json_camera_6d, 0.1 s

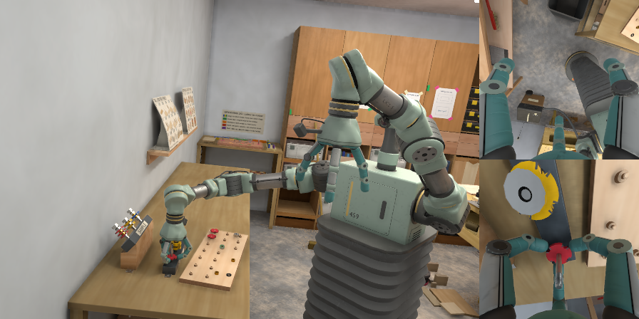R -247 363 1352, -11 97 22, 69 23 -69, 37, tips 0 -27 131, 23 12 132, -23 12 131. L 197 56 800, -10 97 22, -69 -23 69, 142, tips 0 82 147, 71 -41 147, -71 -41 147. Base. Camera 711, 10 -97 -22
{"right": {"position": [-0.247, 0.363, 1.352], "rotation": [0.716, -0.077, 0.694, 0.690, 0.229, -0.686], "gripper": 0.037, "thumb": [0.000, -0.027, 0.131], "index": [0.023, 0.012, 0.132], "middle": [-0.023, 0.012, 0.131]}, "left": {"position": [0.197, 0.056, 0.800], "rotation": [-0.715, 0.081, -0.694, -0.692, -0.225, 0.686], "gripper": 0.142, "thumb": [0.000, 0.082, 0.147], "index": [0.071, -0.041, 0.147], "middle": [-0.071, -0.041, 0.147]}, "base": [0.000, 0.000, 0.000]}

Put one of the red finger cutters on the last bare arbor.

{"right": {"position": [-0.247, 0.361, 1.352], "rotation": [0.715, -0.076, 0.695, 0.690, 0.229, -0.686], "gripper": 0.039, "thumb": [0.000, -0.028, 0.132], "index": [0.024, 0.014, 0.132], "middle": [-0.024, 0.013, 0.131]}, "left": {"position": [0.197, 0.055, 0.800], "rotation": [-0.715, 0.081, -0.694, -0.692, -0.226, 0.686], "gripper": 0.142, "thumb": [0.000, 0.082, 0.147], "index": [0.071, -0.041, 0.147], "middle": [-0.071, -0.041, 0.147]}, "base": [0.000, 0.000, 0.000]}
